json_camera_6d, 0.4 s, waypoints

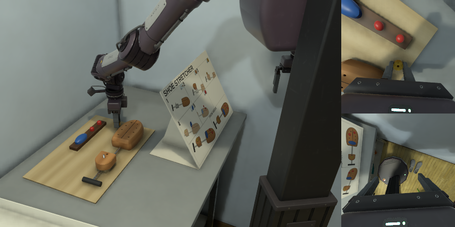R 431 -84 1137, -1 85 52, 100 3 -2, 110. L -215 36 1292, -2 85 52, -4 -52 85, 26. Camera 734, 2 -85 -52
{"right": {"position": [0.431, -0.084, 1.137], "rotation": [0.036, -0.519, 0.854, 0.999, 0.030, -0.024], "gripper": 0.110}, "left": {"position": [-0.215, 0.036, 1.292], "rotation": [-0.999, 0.003, -0.041, -0.037, -0.525, 0.851], "gripper": 0.026}}

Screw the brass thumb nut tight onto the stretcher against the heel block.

{"right": {"position": [0.431, -0.084, 1.137], "rotation": [0.036, -0.519, 0.854, 0.999, 0.030, -0.024], "gripper": 0.110}, "left": {"position": [-0.214, -0.007, 1.249], "rotation": [-0.977, 0.096, -0.191, -0.213, -0.517, 0.829], "gripper": 0.012}}
